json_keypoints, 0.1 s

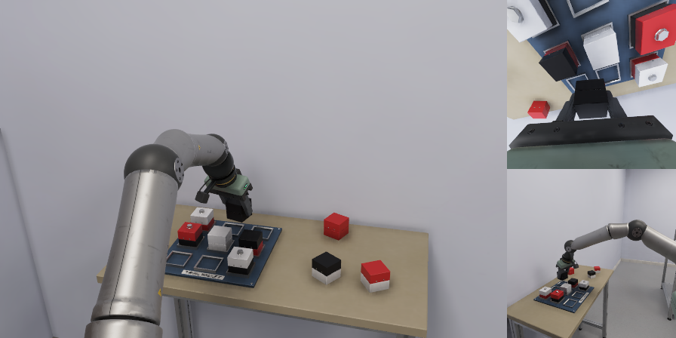R 797 87 105, 41 -12 -91, 27 96 -1, 50. Base. Camera -368 -335 775, 87 28 -41, 29 -96 -4
{"arm": {"points": [748.0, 101.0, 213.8, 787.4, 53.1, 105.3, 806.1, 120.3, 104.8]}, "base": [0.0, 0.0, 0.000]}

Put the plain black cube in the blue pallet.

{"arm": {"points": [773.3, 124.6, 193.3, 820.2, 88.7, 84.9, 828.7, 145.8, 85.1]}, "base": [-0.2, 0.0, 0.000]}
